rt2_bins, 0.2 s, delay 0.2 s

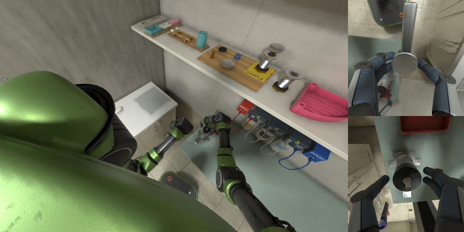R 576 27 120, -1 -6 -100, -23 -97 6, 72, tips 0 -45 146, 12 44 147, -12 44 147. L 381 195 190, -2 -6 -100, 26 96 -6, 41, tips 0 29 144, 12 -30 146, -12 -28 146. Base. Camera 92 37 976, 45 28 -85, 52 -85 0

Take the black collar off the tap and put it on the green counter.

0 128 128 128 128 128 128 122 128 131 128 128 125 128 128 125 128 128 128 128 128 128 128 202 128 128 128 128 128 128 128 128 128 128 128 128
